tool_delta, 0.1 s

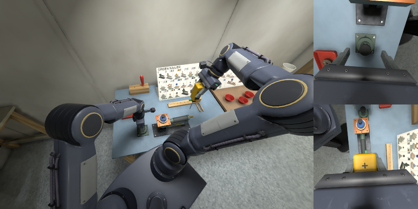R 218 424 402, -40 91 -9, -20 1 98, 42. L -102 672 331, 3 100 0, 16 0 -99, 88. Base. Head -41 53. Camera 1589, 0 80 60, 100 0 0

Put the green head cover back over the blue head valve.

R500500499500500500490 L492500509501497496500 B500500500
